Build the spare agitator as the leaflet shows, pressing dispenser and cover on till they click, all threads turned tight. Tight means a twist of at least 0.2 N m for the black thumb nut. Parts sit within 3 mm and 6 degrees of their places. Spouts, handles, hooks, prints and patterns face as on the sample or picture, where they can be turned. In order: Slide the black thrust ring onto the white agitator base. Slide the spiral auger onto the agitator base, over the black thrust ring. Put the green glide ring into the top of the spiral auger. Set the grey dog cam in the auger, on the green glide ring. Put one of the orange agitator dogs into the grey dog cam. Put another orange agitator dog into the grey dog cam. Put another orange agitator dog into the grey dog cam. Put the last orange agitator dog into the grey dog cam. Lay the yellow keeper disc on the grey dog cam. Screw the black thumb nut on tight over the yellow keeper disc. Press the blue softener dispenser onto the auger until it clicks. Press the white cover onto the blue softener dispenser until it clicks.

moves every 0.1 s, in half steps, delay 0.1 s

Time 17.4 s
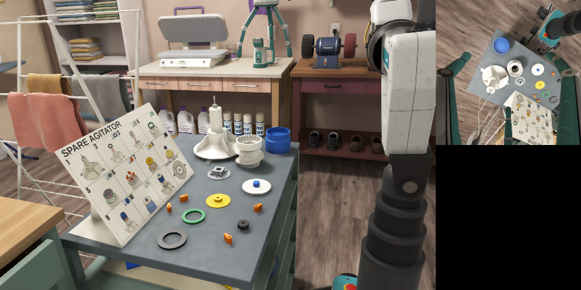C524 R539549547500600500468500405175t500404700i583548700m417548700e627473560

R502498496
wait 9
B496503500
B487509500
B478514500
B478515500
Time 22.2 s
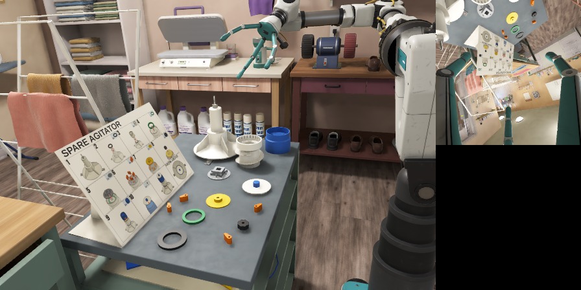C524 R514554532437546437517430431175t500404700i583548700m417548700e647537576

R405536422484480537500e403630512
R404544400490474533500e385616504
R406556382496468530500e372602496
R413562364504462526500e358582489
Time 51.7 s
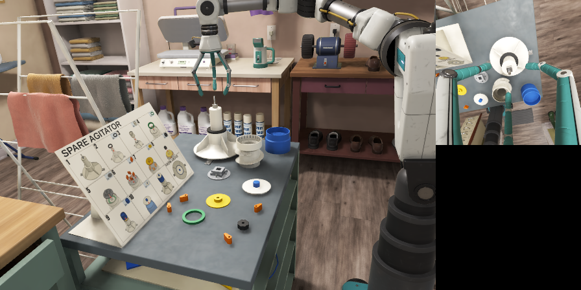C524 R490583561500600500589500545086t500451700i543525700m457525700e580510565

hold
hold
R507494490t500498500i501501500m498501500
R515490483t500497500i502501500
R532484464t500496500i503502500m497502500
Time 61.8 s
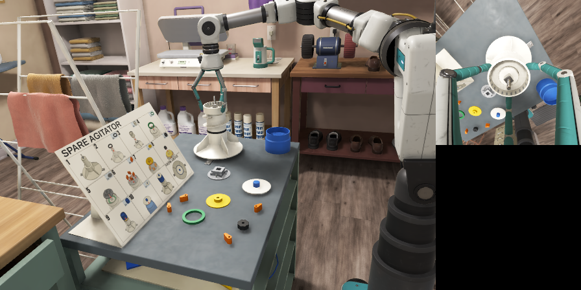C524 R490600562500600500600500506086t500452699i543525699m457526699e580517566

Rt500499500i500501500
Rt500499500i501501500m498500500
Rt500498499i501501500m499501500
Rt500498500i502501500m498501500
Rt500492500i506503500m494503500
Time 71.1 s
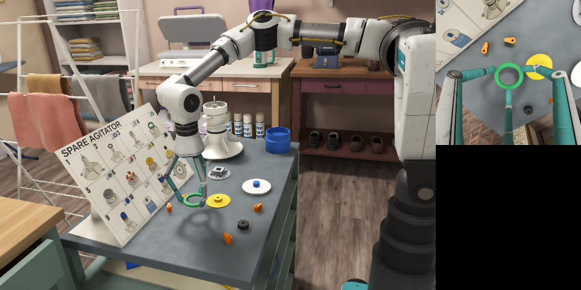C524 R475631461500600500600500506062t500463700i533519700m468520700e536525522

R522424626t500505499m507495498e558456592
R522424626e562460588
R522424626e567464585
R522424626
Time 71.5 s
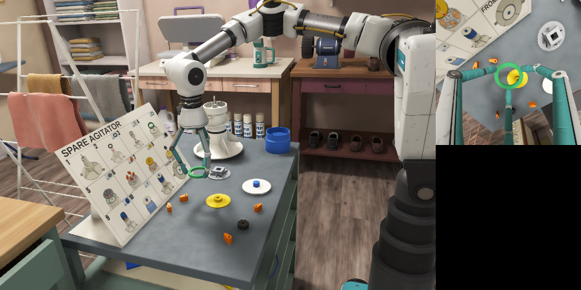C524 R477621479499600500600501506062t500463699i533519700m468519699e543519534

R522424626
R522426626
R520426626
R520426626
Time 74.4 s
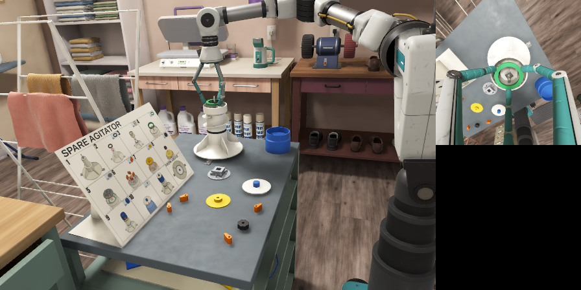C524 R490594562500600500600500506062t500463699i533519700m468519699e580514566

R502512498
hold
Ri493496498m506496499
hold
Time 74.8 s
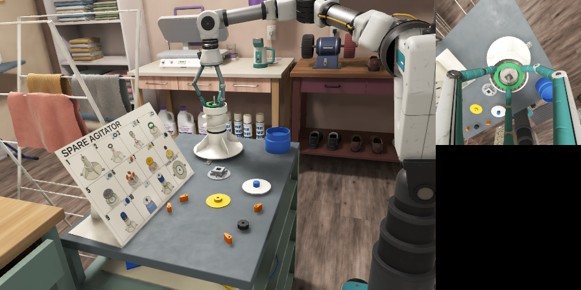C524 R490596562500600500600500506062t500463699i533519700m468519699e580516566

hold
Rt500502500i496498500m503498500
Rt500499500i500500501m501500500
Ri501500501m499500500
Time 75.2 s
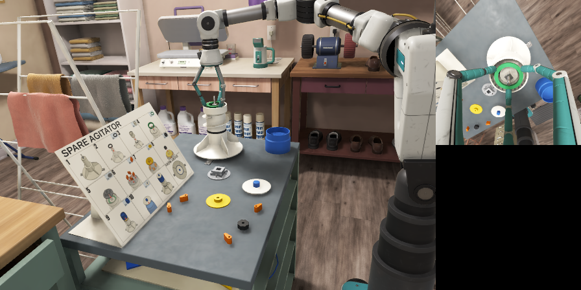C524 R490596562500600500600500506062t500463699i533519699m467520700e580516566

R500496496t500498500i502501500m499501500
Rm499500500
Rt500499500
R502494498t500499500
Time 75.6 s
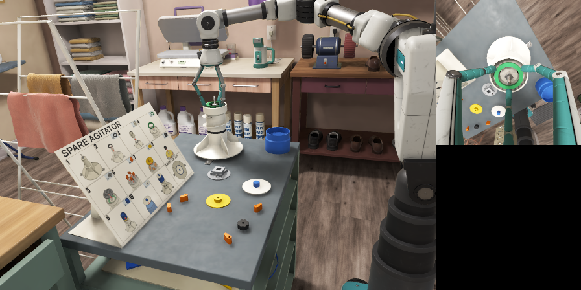C524 R490596562500600500600500506064t500463699i534519699m466520700e580515566

R502488498
R502476498t500499500e498488496
R502462496
R502448496t500499500
R502440496i499500500
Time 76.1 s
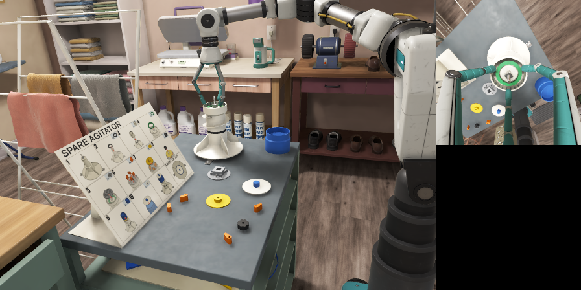C524 R490592562500600500600500506066t500462699i535520699m466520700e580513565

R500442498
R500452496
R500468496
R502482496
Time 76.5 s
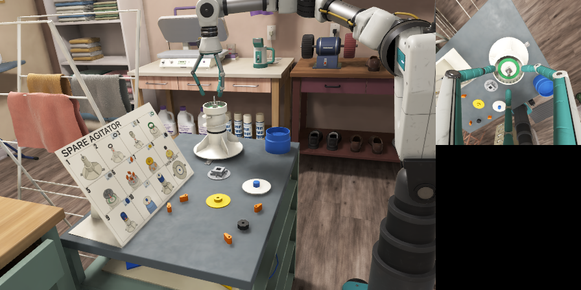C524 R490585562500600500600500506066t500461699i534520699m466520700e580510564

hold
hold
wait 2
R501498488i499499500m501499500
R502498474
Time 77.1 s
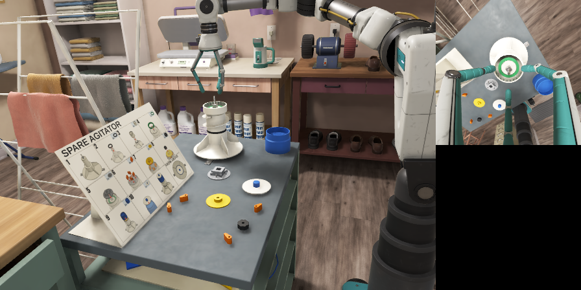C524 R490583562500600500600500506066t500461699i534520700m466520700e580510564

R502496446500504500500t500505500i494496499m506496499
R503498420500510500500t500502500i498499500m502499500
R503500390500518500500t500502500i497498500m503498500
R504508372500526500500t500505499i494497499m506497499e481484483
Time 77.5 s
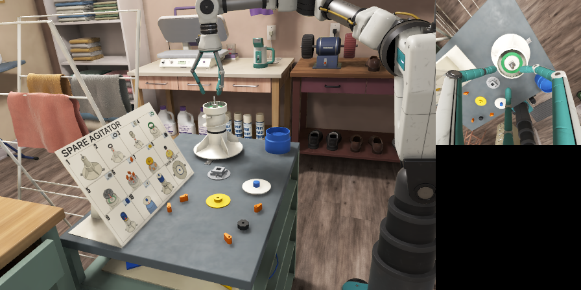C524 R490583556500600500600500504057t500464699i530517699m470517699e580509564

R504518372500528500500t500501500i498499500m502499500
R505530388500528500500t500505499i495497499m505497499
R505548418500524500500t500500501i502501501m498501501
R504564444498524500500i502501501
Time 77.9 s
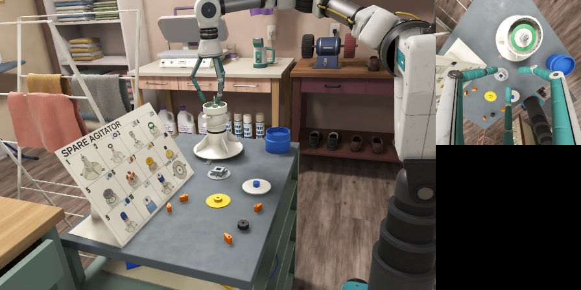C524 R491586535500600501599500488048t500468699i526515699m474515699e576506560

R503588460498524500500
R502606464498528500500
R503624456500532500500e470542496
R503632450500534500500e463542490
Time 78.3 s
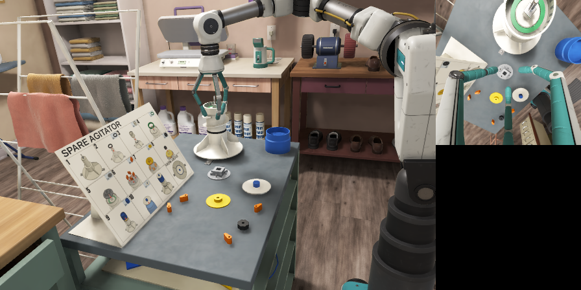C524 R491601528500600500596500474053t500467700i528516700m472516700e572512560

R504634444500534500500e455546483
R504630442500534500500e457564487
R503614448500528502500e462572492
R503598454500520502500
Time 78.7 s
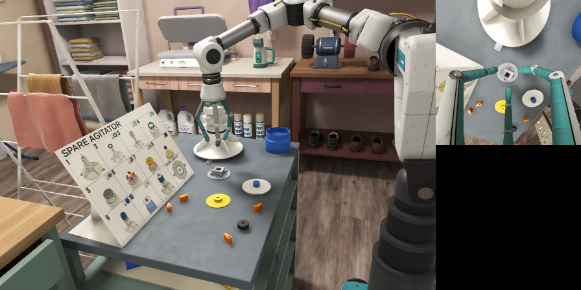C524 R491623520501600500590499456053t500467700i528516700m472516700e565520557

R502570466
R502546476
hold
R500508494
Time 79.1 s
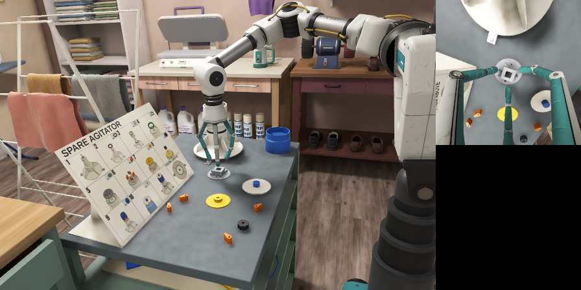C524 R491634515500600500587500450053t500467700i528516700m472516700e562525556

hold
hold
hold
R502506496
R502514496
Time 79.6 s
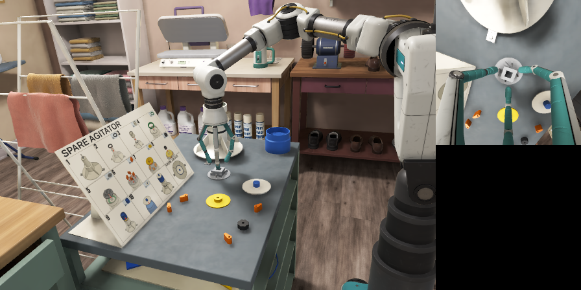C524 R491635514500600500587500450053t500467700i528516700m472516700e561526556

R502524498
R500528498
R500526498
R502520496
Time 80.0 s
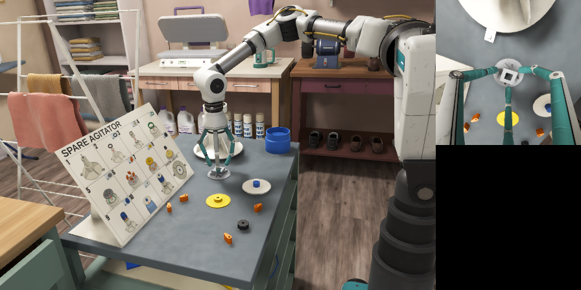C524 R491640514500600500587500450053t500467700i528516700m472516700e560529556

R502512498500502500500
R502504498
hold
Rt500503500i497498500m503498500
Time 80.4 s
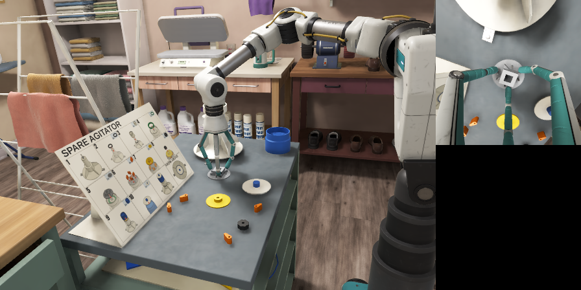C524 R491642514500600500586500449053t500467700i528516700m472516700e560530556

Rt500505500i495497500m505497500
Rt500505500
Rt500505500i495497500m505497500
Rt500505500i495497500m505497500
Rt500505500i499500500m501500500
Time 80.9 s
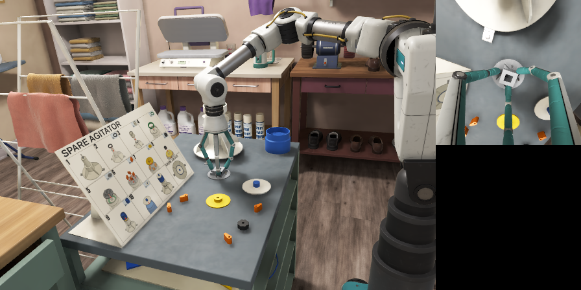C524 R491642514500600500586500449042t500473700i524513700m476513700e560530556

Rt500505500
Rt500501500
Rt500504498i490494497m509495497
Rt500508497i484490495m516490495
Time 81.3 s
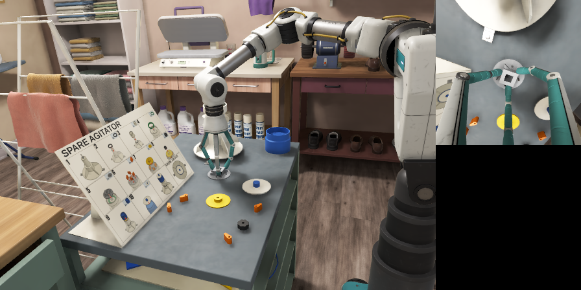C524 R491642514500600500586500449039t500478700i524514700m476514700e560530556

Rt500509497i485492496m515492496
Ri486494496
Rm514495496
hold
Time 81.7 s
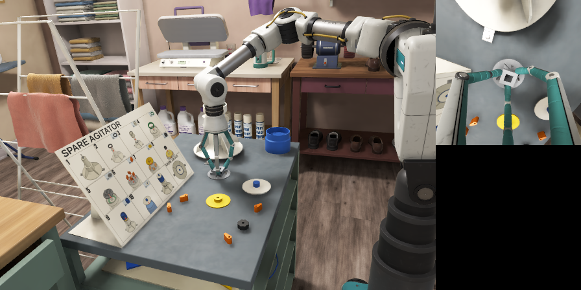C524 R491642514500600500586500449035t500479698i522512699m477512699e560530556

Rm515494496
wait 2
R500488498
R500478498
R500458500
R502440504
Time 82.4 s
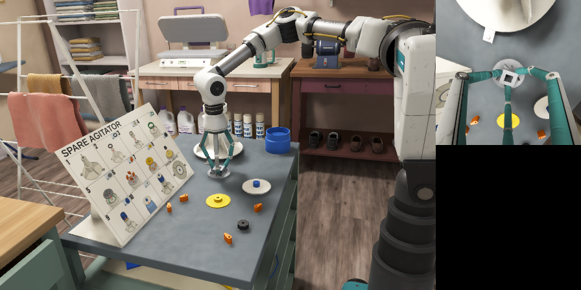C524 R491640514500600500586500449035t500479698i522512699m477512700e560529556

R501414514
R502394526
R500378538
R501372546i485495496m515495496e541448519
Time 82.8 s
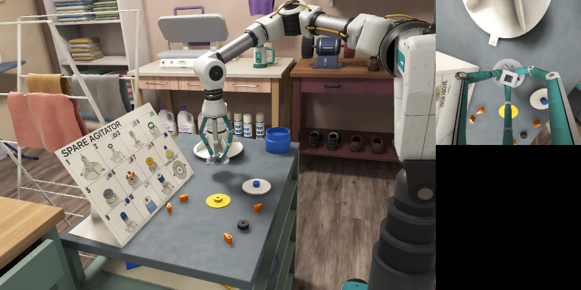C524 R491624518500600500586500449035t500479698i522512699m477512700e565522558

R501368550e539452515
R501368552498500498500e539452513
R500370554
R500372560m517494495
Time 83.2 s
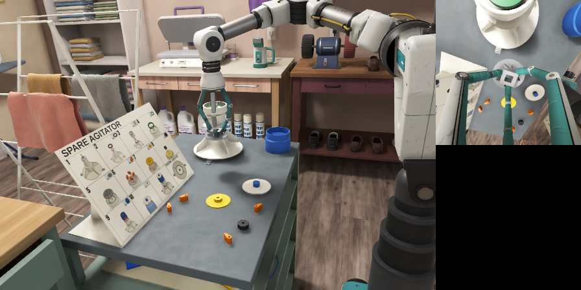C524 R491606525500600499586500449035t500480698i522512699m477512700e571515560

R500376568t500509498i483493495m519493494
R501382576500500500500t500510497i481492494m520492493
R500398584t500511497i480491494m521491493
R500416592t500510497
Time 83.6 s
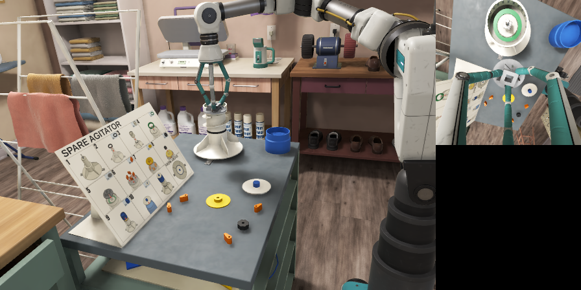C524 R491585538500600498586499449034t500480698i522512699m478512699e577509562

R499442600e514492505
R499462602500500500500
R500484594
R503502580
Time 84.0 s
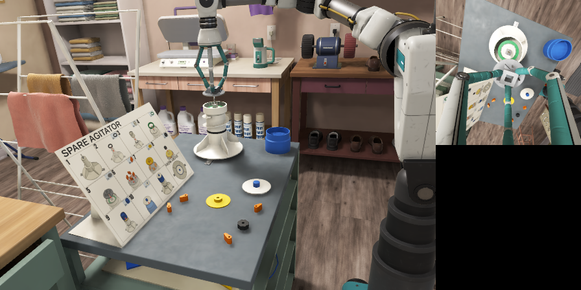C524 R490577553500600498586499449034t500480698i522512699m478512699e579507563

R500522556
R502534532
R501544512i479492493m522492493
R502548502
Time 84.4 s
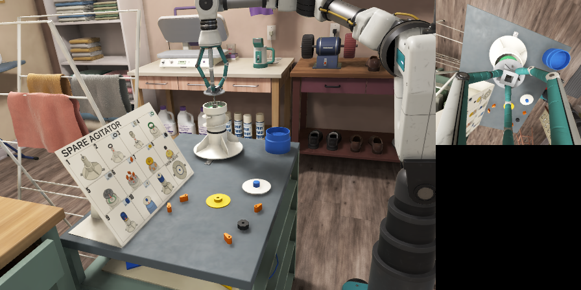C524 R490582563501600498586498449034t500480698i522512699m478512700e580511564

R502544498
R500534498
R502520496
hold
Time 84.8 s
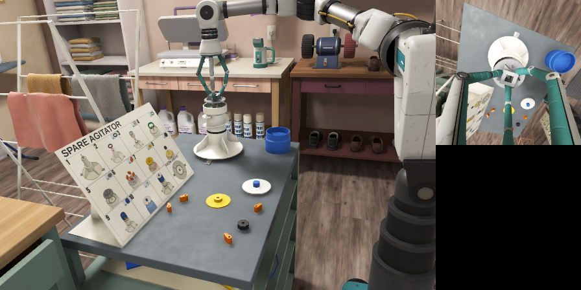C524 R490589563501600498586498449034t500480698i522512699m478512700e580514565

hold
hold
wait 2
Rt500509498m522492493
R500494496
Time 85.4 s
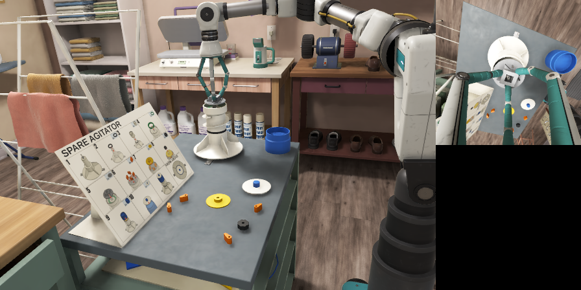C524 R490589563500600498586499449034t500480698i522512699m478512700e580514565

hold
hold
R502498498
R500502498498500500500
R500506500
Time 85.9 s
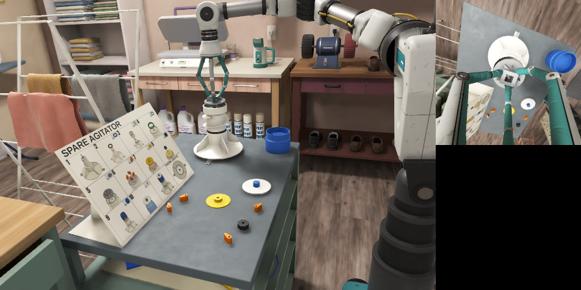C524 R490589563500600498586499449034t500480698i522512699m478512700e580514565

R500510498
R500512498498500500500
R502512496
R502512498t500508498i478493493
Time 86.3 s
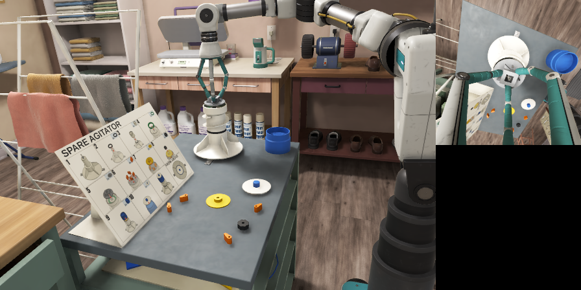C524 R490591563501600497586498449034t500480698i522512699m478512700e580515566

R502510496
R502510496
R502510496
R502510496
